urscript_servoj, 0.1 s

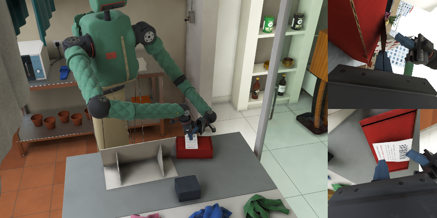R joints 80 12 -108 96 68 -59 35, 693 196 922, 14 21 -97, -83 55 0, 0. L joints -5 35 -9 101 117 -60 -172, 626 255 884, 28 -95 -10, 12 -7 99, 0. Torso joints 848. Base. Camera 1891 -748 2138, -71 44 -55, 54 84 -2
servoj([1.4003, 0.2096, -1.8834, 1.6730, 1.1952, -1.0287, 0.6100]) # right
rq_move(255) # right
servoj([-0.0804, 0.6038, -0.1519, 1.7584, 2.0349, -1.0558, -3.0096]) # left
rq_move(255) # left
set_torso([0.848])
set_base([0.000, 0.000, 0.0000])

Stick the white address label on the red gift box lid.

servoj([1.3739, 0.2004, -1.8981, 1.6453, 1.1734, -1.0082, 0.6058]) # right
servoj([-0.0958, 0.5420, -0.0979, 1.7374, 1.9803, -1.1177, -3.0093]) # left
set_base([0.000, 0.000, -0.0001])
